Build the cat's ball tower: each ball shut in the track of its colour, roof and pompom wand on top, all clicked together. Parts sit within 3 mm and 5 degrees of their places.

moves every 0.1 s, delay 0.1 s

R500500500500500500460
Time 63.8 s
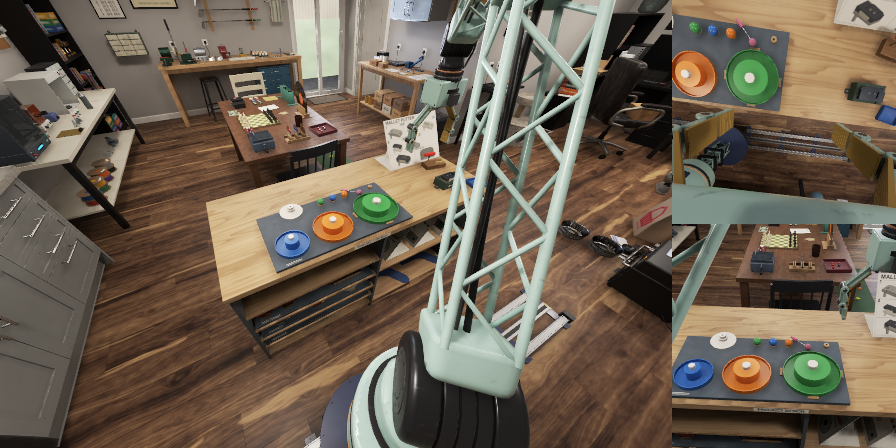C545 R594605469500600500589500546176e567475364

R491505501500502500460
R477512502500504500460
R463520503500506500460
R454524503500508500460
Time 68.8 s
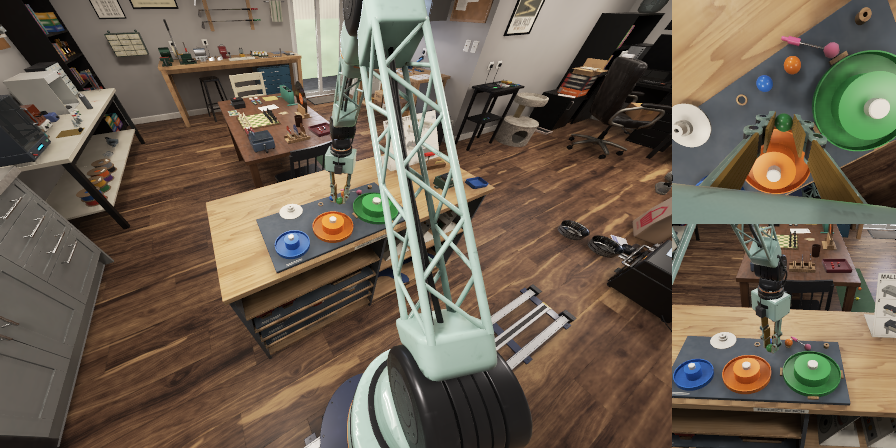C545 R508669466499600501598501479034e522496387

R550490477
R551493477
R550497477
R548507478
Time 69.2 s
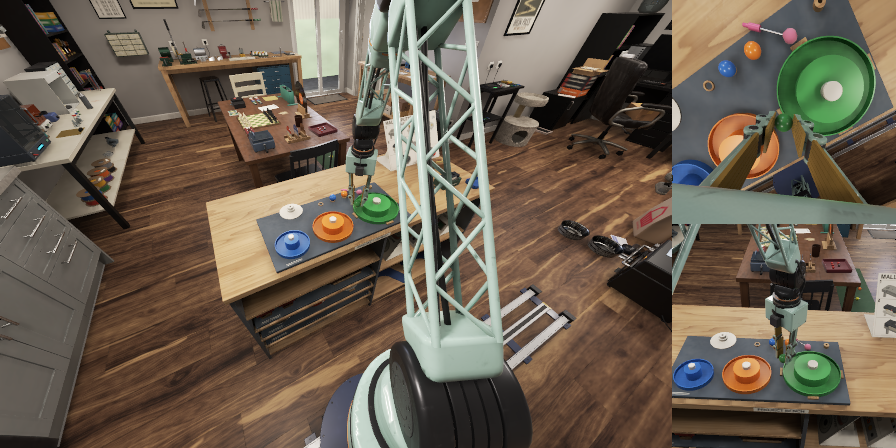C545 R527665457499600501598501479034e535488382

R542516480
R528526487
R513531495
R503528499
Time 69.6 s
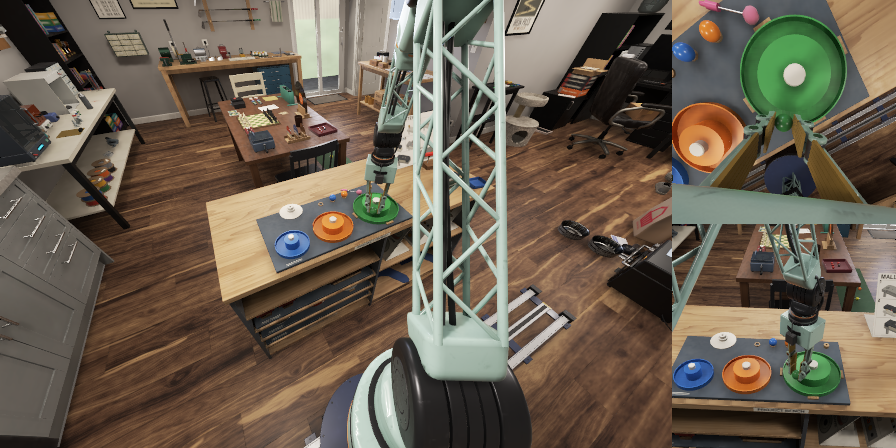C545 R545669448499600500598501479034e545488382

R500520500500500499500
R499509500
hold
hold
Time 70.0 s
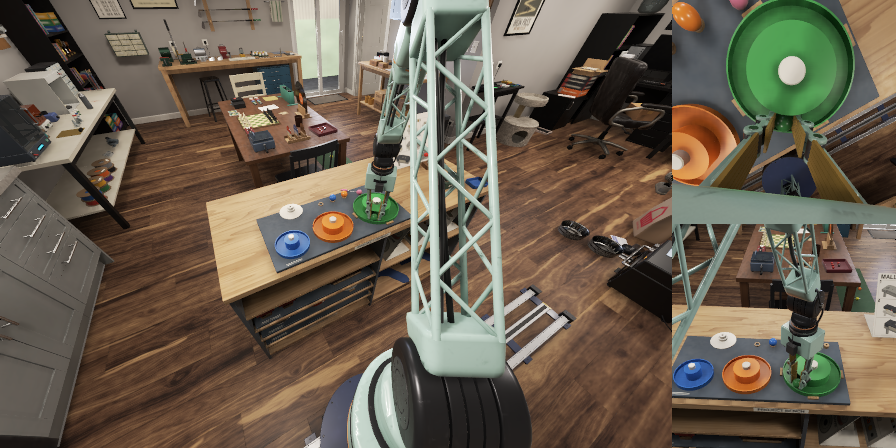C545 R547679448500600499598500478034e545494387

hold
R500500500500500500512
hold
hold
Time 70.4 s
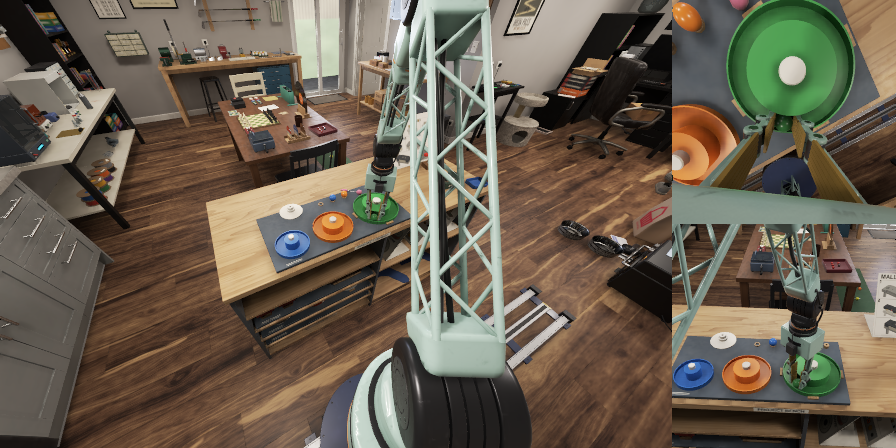C545 R547679448500600500598500478034e545494387

hold
hold
hold
R499486500500499500500
R495474499500497500540
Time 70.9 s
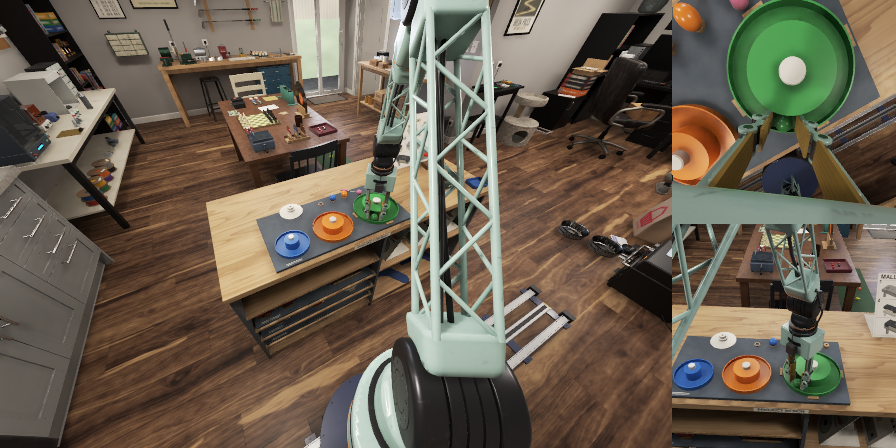C545 R547679448500600500598500478046e545494387

R481470495500491500540
R466479491500486500540
R456486489499482500540
R454488489499482500540
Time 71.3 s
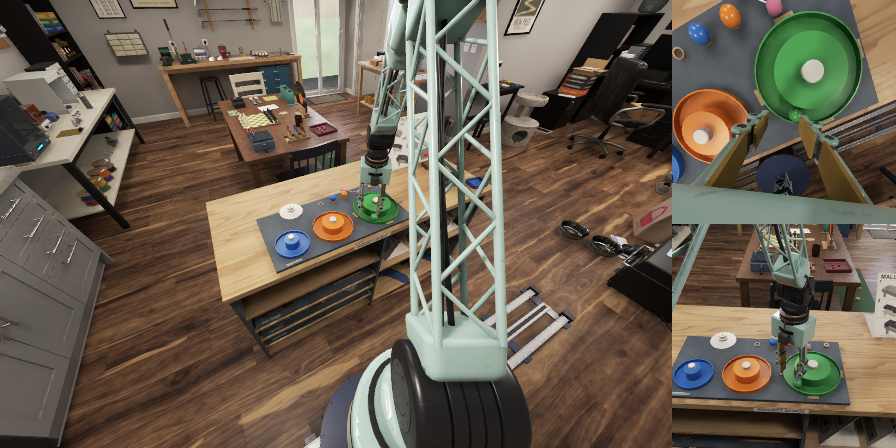C545 R537669445500600501600500493068e541486380

R453491489499482500540
R453492488499482501535
R454492488499482501500
R456494489499482501500
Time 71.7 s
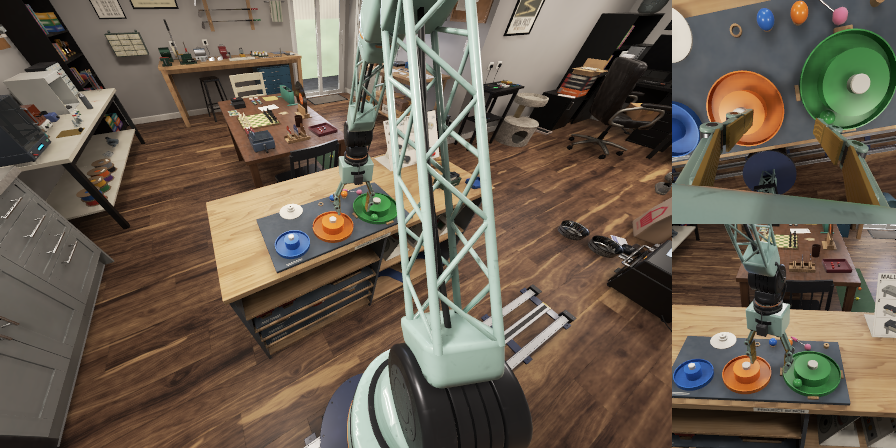C545 R518664441501600500598499520124e528483375

R460495490499484501500
R466497491500487502500
R473499493500490502500
R479501495499492501500
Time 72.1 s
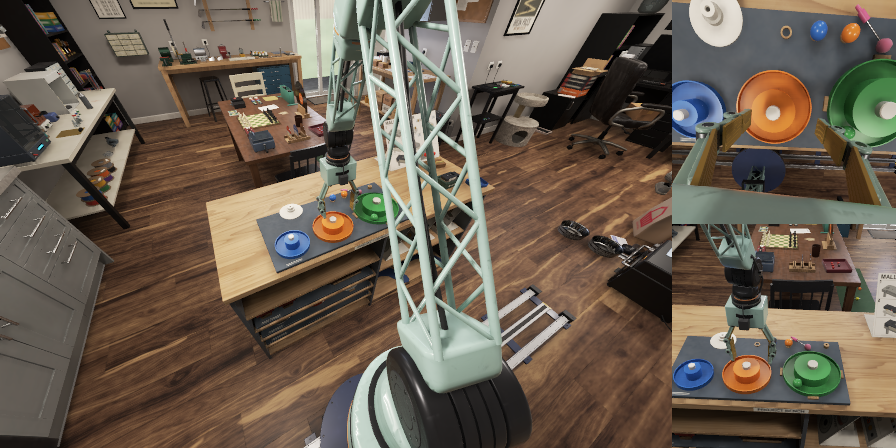C545 R504663437501600501592499539124e517481371

R488503497499495501500
R495505499
R499504500
R500502500
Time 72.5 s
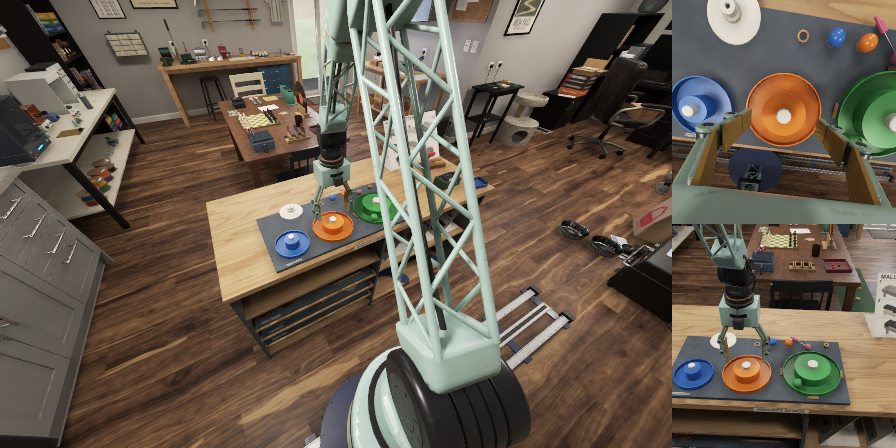C545 R497664435501600500589499546124e514481371

hold
hold
R500513500
R500525500
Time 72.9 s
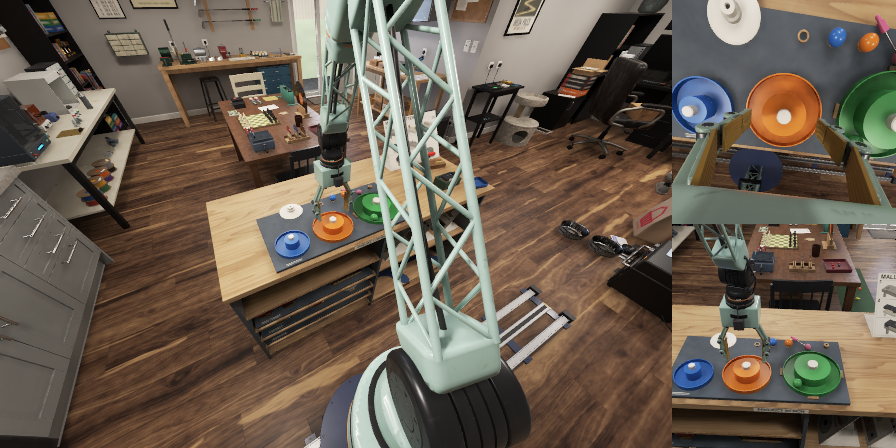C545 R498664435500600500589500546124e514482372

R500533501
R500530500
R500524500
R500517500501500500464
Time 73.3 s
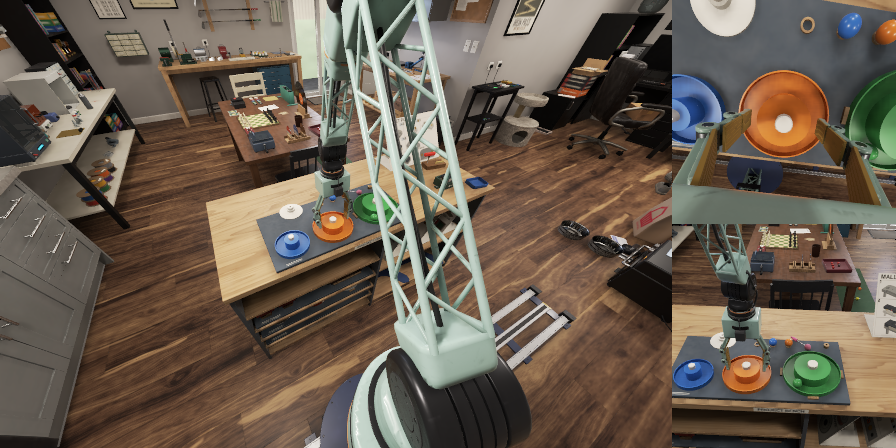C545 R498677435500600499589500546124e512489379

R500508499
hold
R500501500
hold
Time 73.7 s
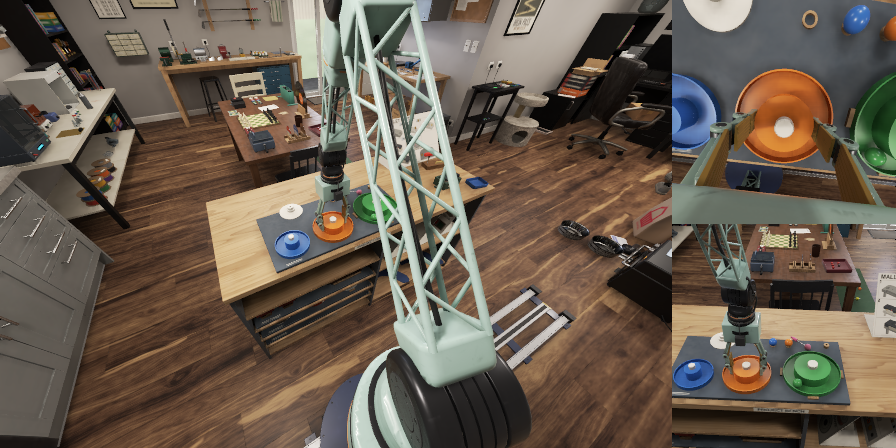C545 R498680435500600500589500546101e511492381

hold
hold
hold
R503486502
R508472505
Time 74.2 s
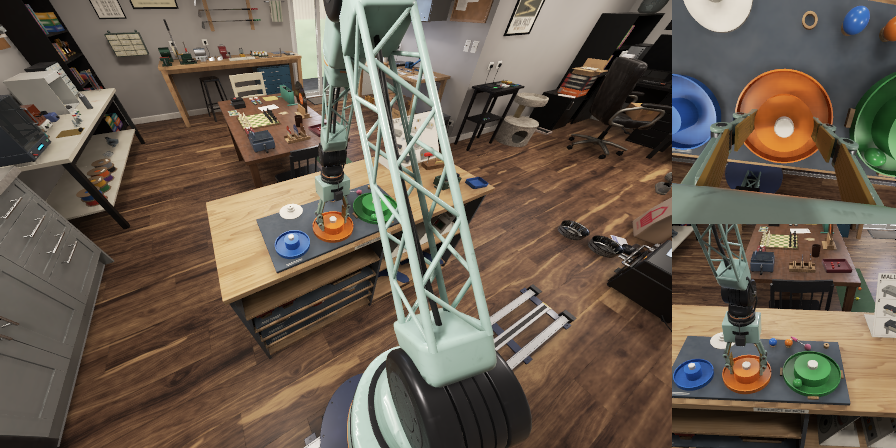C545 R498680435500600500589500546100e511492381

R521464512
R533469521
R542477527
R545482528
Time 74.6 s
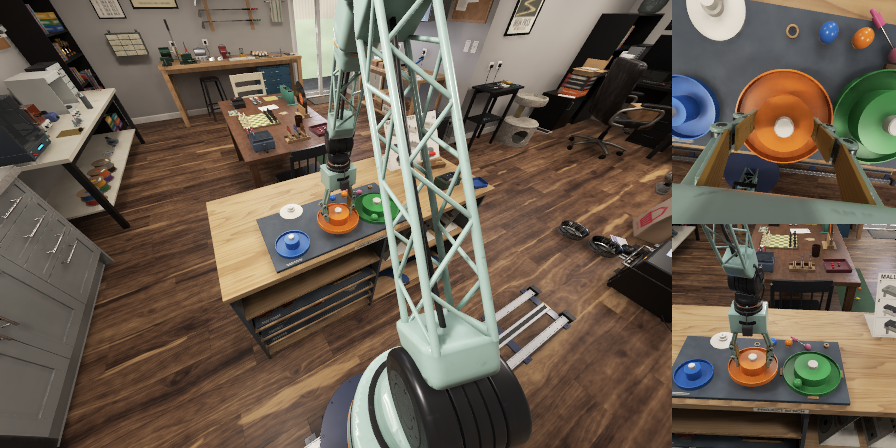C545 R505668440500600501589500546100e519485376

R547489530
R548491529
R547492529
R547493529
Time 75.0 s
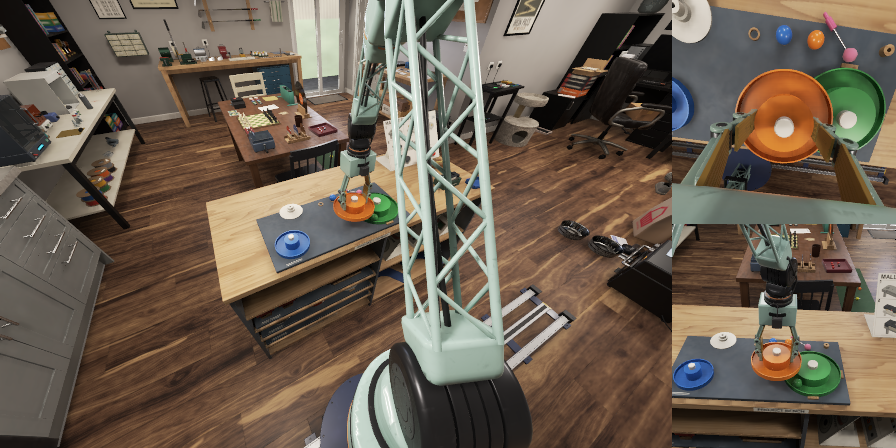C545 R522663451499600499589501546100e532486379

R546495529
R543498528
R536503523
R529508518
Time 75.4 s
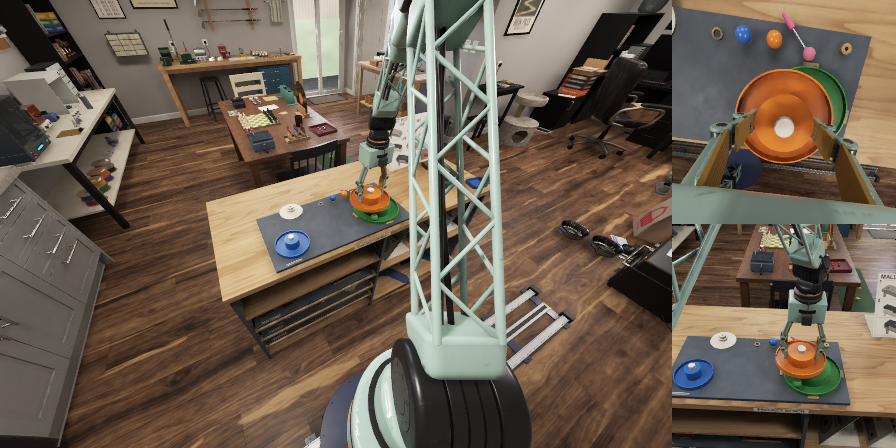C545 R541660463499600499589501546100e543490383

R517510511
R508511504
R501507501
hold
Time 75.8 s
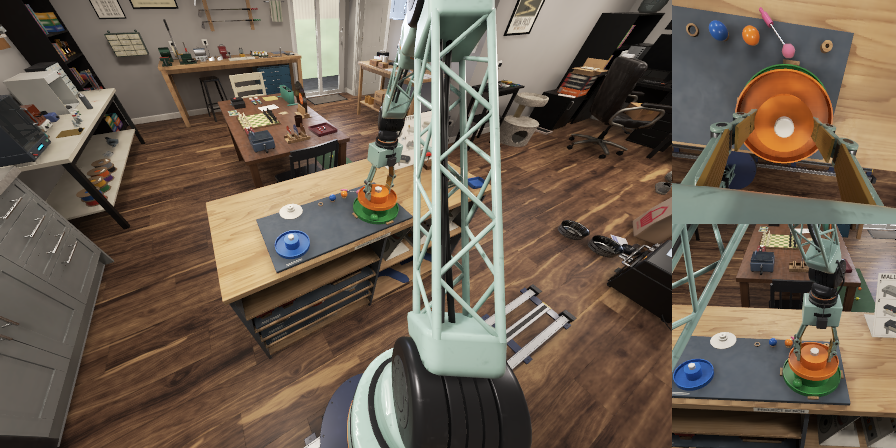C545 R552663469499600499589501546100e548494387

R499499500
hold
hold
hold
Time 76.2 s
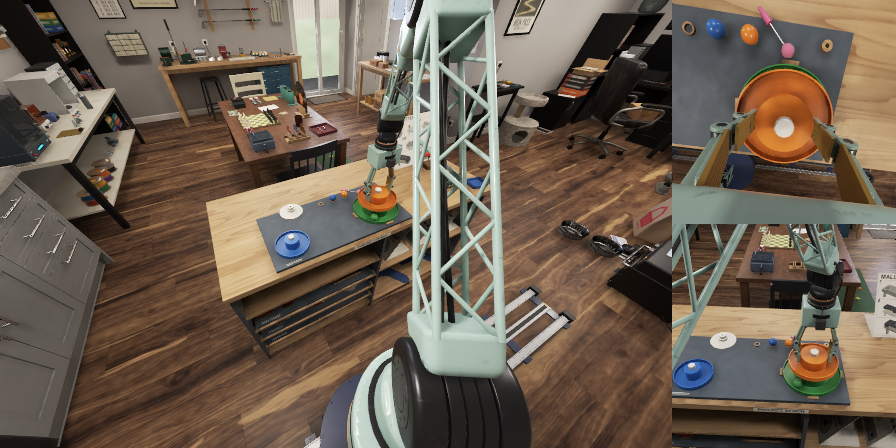C545 R552665469500600500589499546100e548494387

R500502500
R500505500
R500508500
R500509500
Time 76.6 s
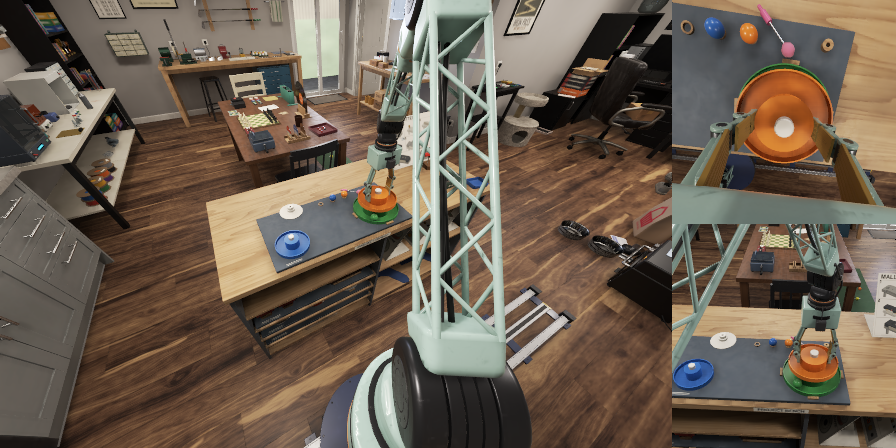C545 R552666469500600500589500546100e548495388

R500509500
R500509500
R500509499
R500509500
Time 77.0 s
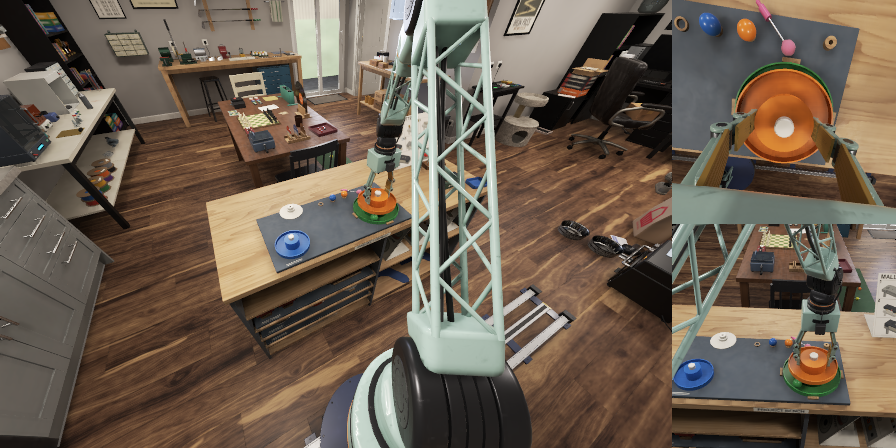C545 R552669469500600500589500546100e548497390

R500511500
R500512500
R500508500
R500504500
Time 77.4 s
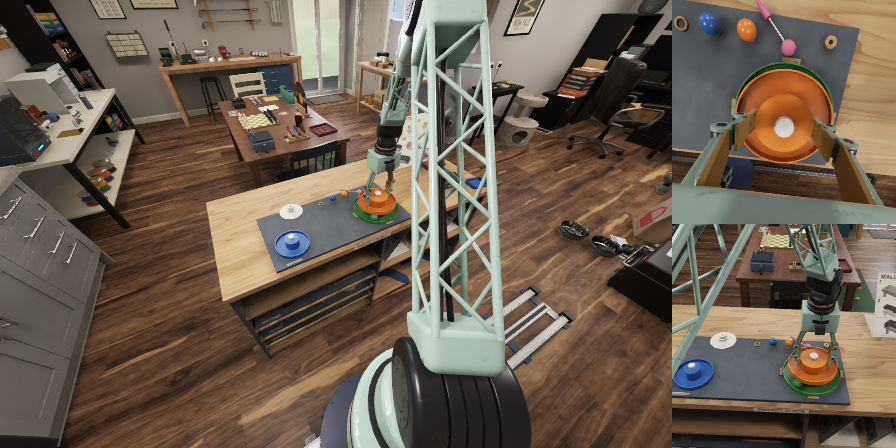C545 R552669470500600500589500546101e548497391

R500501500
R500498500
R500497500
hold
hold
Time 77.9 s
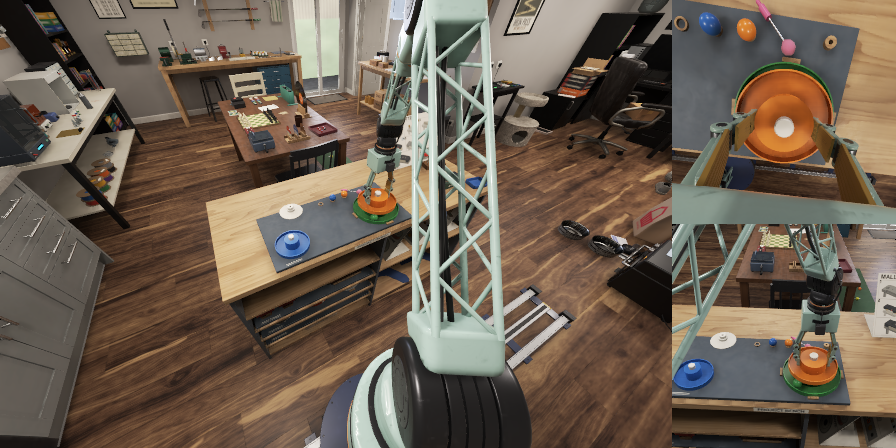C545 R552669469500600500589500546100e548497390

hold
R500500500
R500502500500500500517
hold
hold
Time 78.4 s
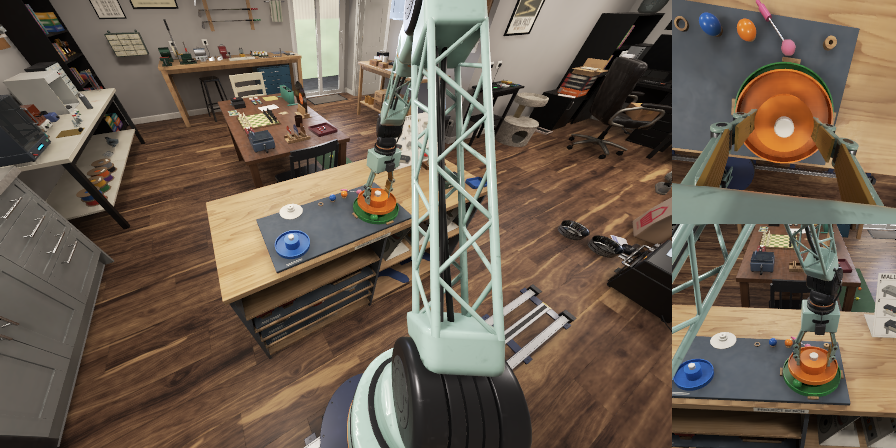C545 R552669469500600500589500546103e548497390

hold
hold
hold
R500486500
R498471501500500500460
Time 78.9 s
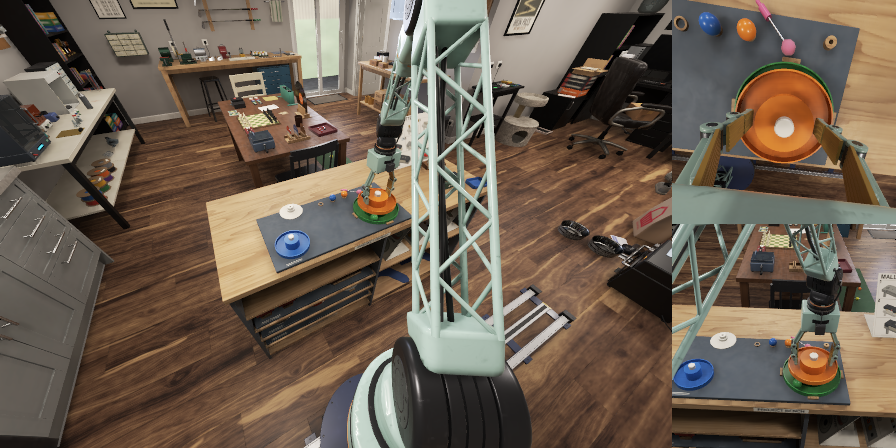C545 R552669469500600500589500546118e548497390

R490460506500500500460
R479463513500500500460
R467479521499500500460
R459495526499500500460
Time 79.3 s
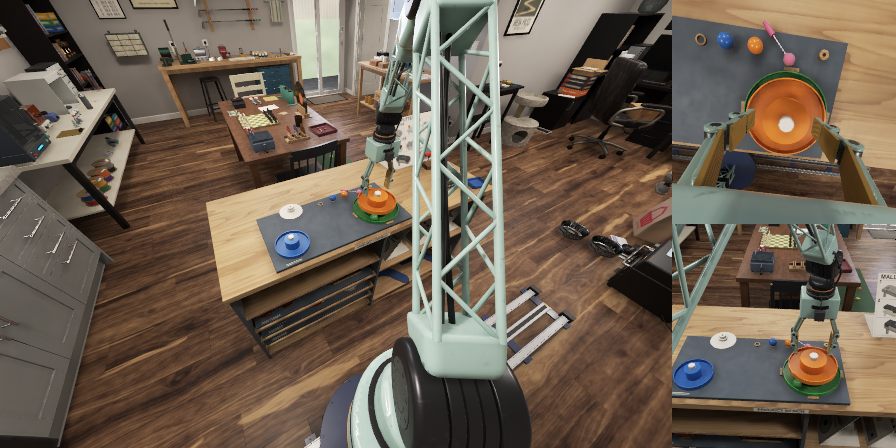C545 R548656472500600501589499546105e545491384

R455511530499500500467
R455518528
R458520527
R461521525
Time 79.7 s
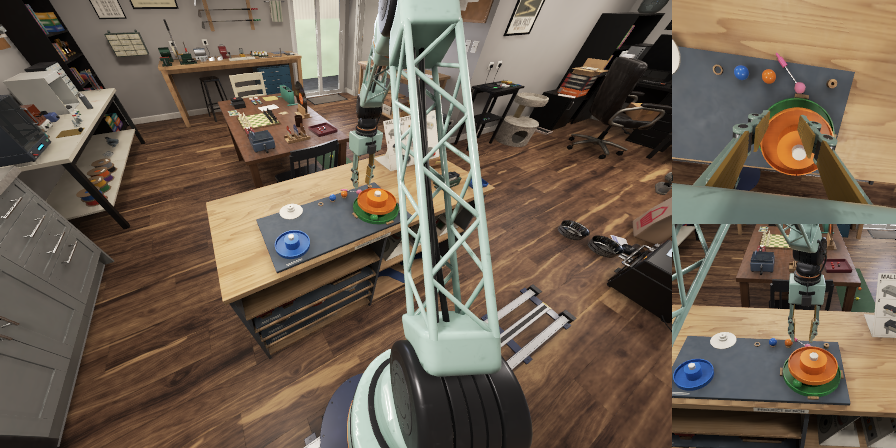C545 R530657483501600499589500546058e535499391

R466518522
R471517518
R478515514
R484514510
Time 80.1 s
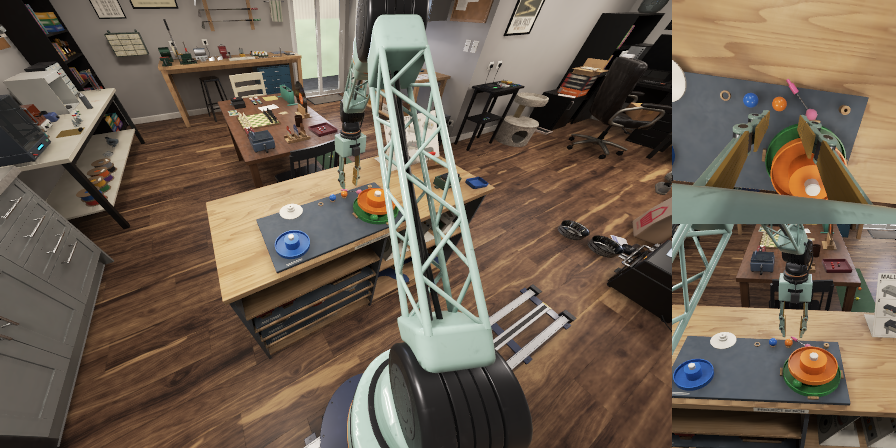C545 R516664492501600499589500546058e526510399

R491510506
R496507503
R499504501
hold
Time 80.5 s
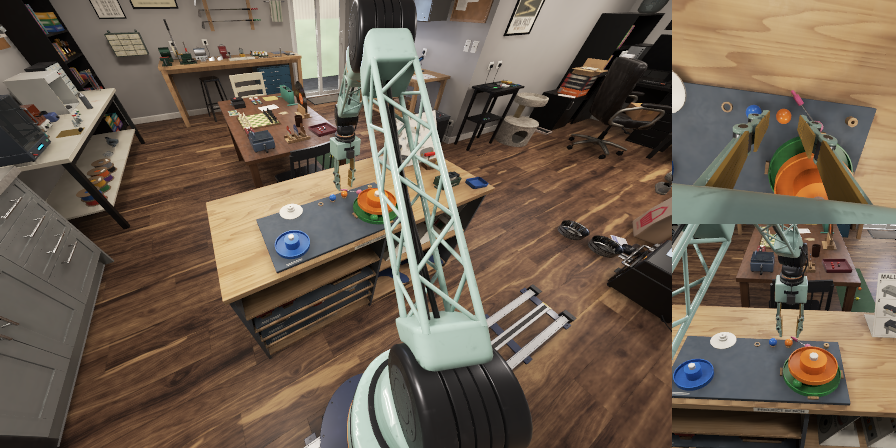C545 R512669495501600499589500546058e524514401

hold
R500513500
R500526500
R500530500
